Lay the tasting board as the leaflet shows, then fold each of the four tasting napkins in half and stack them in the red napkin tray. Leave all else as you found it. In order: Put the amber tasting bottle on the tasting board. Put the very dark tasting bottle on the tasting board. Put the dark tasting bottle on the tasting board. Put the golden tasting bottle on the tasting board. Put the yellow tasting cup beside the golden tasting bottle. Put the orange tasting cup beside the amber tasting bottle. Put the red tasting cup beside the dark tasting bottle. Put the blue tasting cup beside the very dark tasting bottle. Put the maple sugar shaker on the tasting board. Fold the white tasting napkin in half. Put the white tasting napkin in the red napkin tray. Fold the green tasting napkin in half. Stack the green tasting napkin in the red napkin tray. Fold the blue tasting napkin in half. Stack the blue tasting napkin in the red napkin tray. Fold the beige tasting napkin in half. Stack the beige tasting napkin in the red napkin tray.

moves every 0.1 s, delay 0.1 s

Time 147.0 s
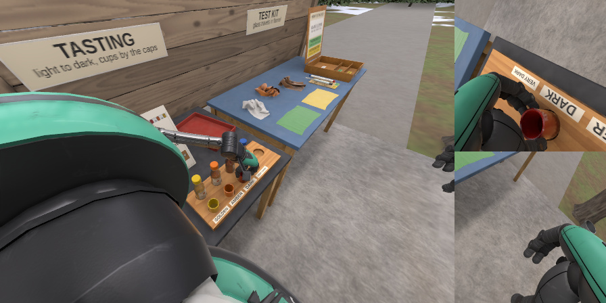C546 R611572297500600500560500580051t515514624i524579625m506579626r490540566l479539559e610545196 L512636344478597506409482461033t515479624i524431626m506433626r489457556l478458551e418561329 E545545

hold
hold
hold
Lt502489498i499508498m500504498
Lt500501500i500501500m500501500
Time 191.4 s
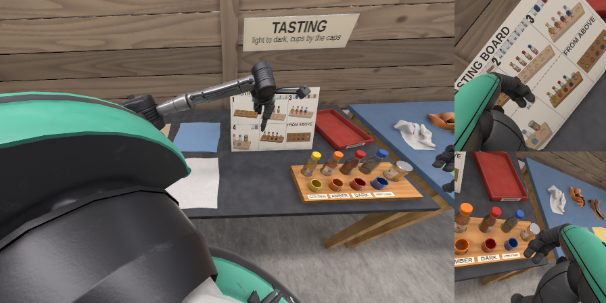C546 R611572297500600500560500580051t515514624i524579625m506579626r490540566l479539559e610545193 L532592373500600500466500406066t515494624i523413625m506413625r490460566l479461560e444559341 E545545

B478514581
B477515583
B477515583
B477515582
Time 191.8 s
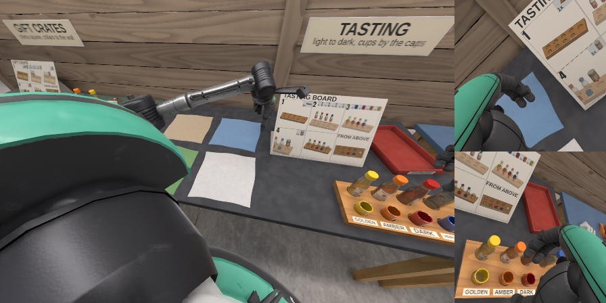C546 R611572297500600500560500580051t515514624i524579625m506579626r490540566l479539559e611545193 L532592373500600500466500406066t515494624i523413625m506413625r490460566l479461560e444559342 E545545

B478515581
B478514578
B480513574
B481513569
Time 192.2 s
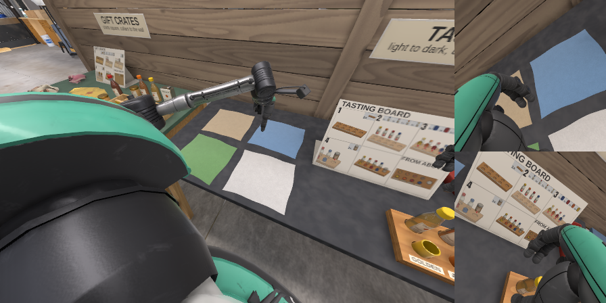C547 R611572297500600500560500580051t515514624i524579625m506579626r490540566l479539559e611545193 L532592373500600500466500406066t515494624i523413625m506413625r490460566l479461560e444559341 E545545

B483512563
B484510557
B487509550
B489508541
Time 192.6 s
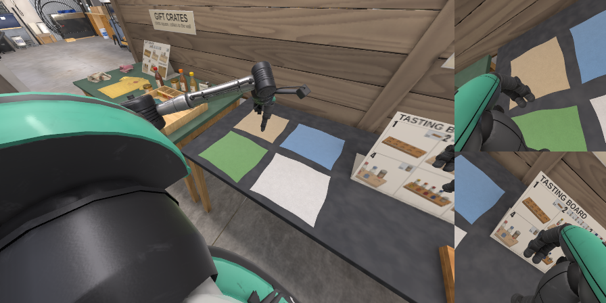C546 R611572297500600500560500580051t515514624i524579625m506579626r490540566l479539559e611545194 L532592373500600500466500406066t515494624i523413625m506413625r490460566l479461560e443559341 E545545

B491507533
B493505524
B496503515
hold
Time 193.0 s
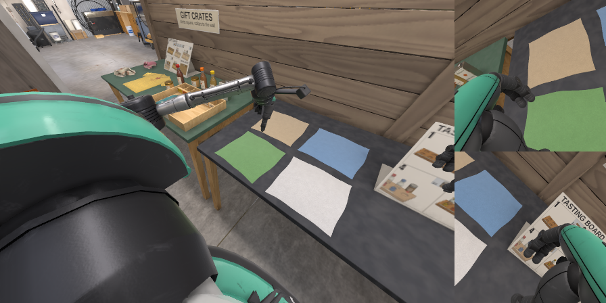C546 R611572297500600500560500580051t515514624i524579625m506579626r490540566l479539559e611545196 L532592373500600500466500406066t515494624i523413625m506413625r490460566l479461560e441559340 E545545

hold
B500500500
R500502500 L500502500e501506499
R499508500e501508501 L499508500e502515499
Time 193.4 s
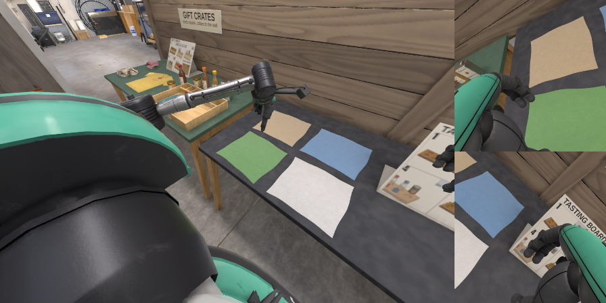C546 R611572297500600500560500580051t515514624i524579625m506579626r490540566l479539559e610545196 L532591374500600500466500406066t515494624i523413625m506413625r490460566l479461560e439559340 E545545

R499516500e502517501 L499516500e503525499
R501522500e503524502 L500522500e503532499
R502527501e503526502 L501527500e503535499
R501528501e503526501 L501528500e503534499
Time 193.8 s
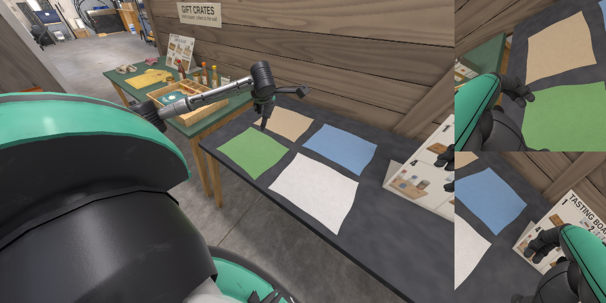C547 R610573296500600500560500580051t515514624i524579625m506579626r490540566l479539559e610544195 L531592372500600500466500406066t515494624i523413625m506413625r490460566l479461560e439562338 E545545

R500523500e503524502 L500524500e503530500
R500521499499500500500e503523502 L499521500500500500500e503528501
R500521499e504523502 L499521500e503528501
R500521500e504524502 L500521500e503528501
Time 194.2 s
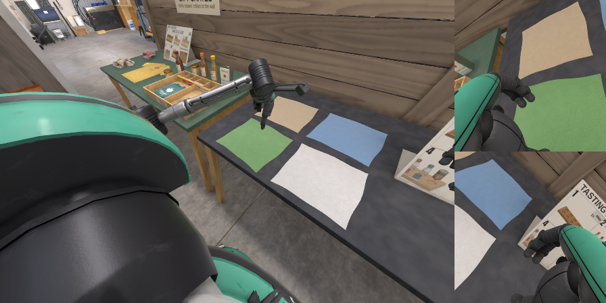C548 R607574294500600499560501580051t515514624i524579625m506579626r490540566l479539559e609545193 L528593370500600500466500406066t515494624i523413625m506413625r490460566l479461560e437565335 E545545

R500520500e504524501 L501520500e503528501
R500518500e504523501 L500519500e503528501
R500518500e504523501 L500518500e503528501
R499516500501500500500e505522502 L499517500e504528501
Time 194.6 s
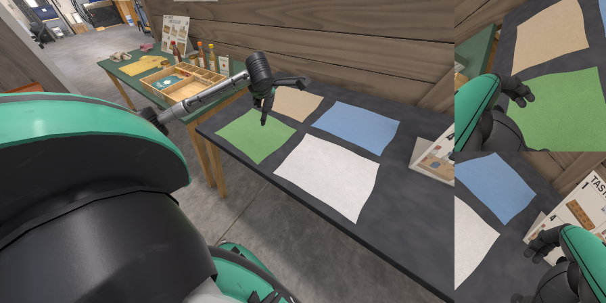C550 R604572291500600499560501580051t515514624i524579625m506579626r490540566l479539559e608545191 L525592367500600500466500406066t515494624i523413625m506413625r490460566l479461560e435567333 E545545

R499511499e505520503 L499512499e505528502
Re503512502 L500504499e506520500
Le504509499
hold
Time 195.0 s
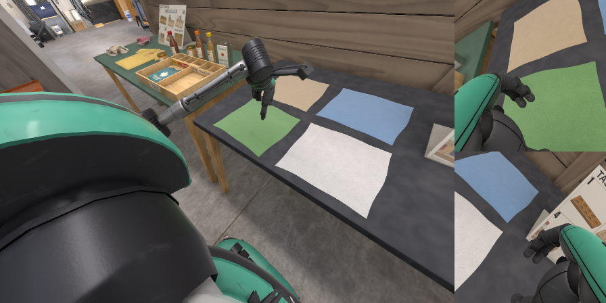C551 R602568289500600500560500580051t515514624i524579625m506579626r490540566l479539559e607545190 L522588364500600500466500406066t515494624i523413625m506413625r490460566l479461560e434570330 E545545

R498501499 L499501499500500500500
hold
hold
L500501500 E487498
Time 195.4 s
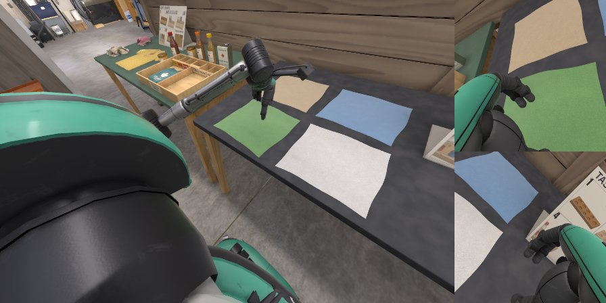C551 R602568289500600500560500580051t515514624i524579625m506579626r490540566l479539559e608545190 L523588365500600500466500406066t515494624i523413625m506413625r490460566l479461560e435571331 E545545

E460494
E425488
E394483
E376481
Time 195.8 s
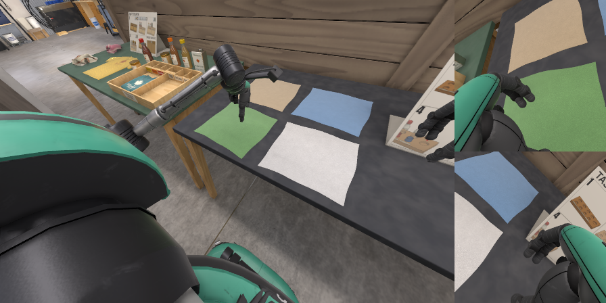C550 R589569307500600500544500590051t515514624i524579625m506579626r490540566l479539559e613545211 L497588367500600500485500401066t515494624i523413625m506413625r490460566l479461560e418571317 E534543

E376481
E394484
E427489
hold
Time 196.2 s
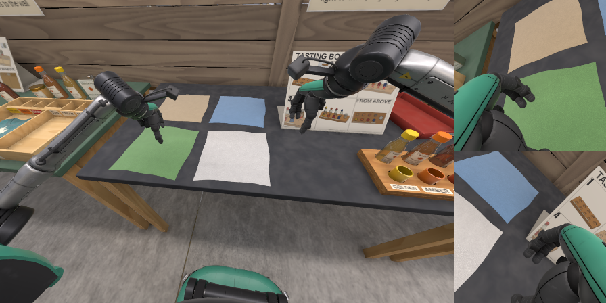C548 R542570341500600500495500600051t515514624i524579625m506579626r490540566l479539559e610546269 L433589350500600500534500406066t515494624i523413625m506413625r490460566l479461560e387572268 E505539

hold
hold
hold
hold
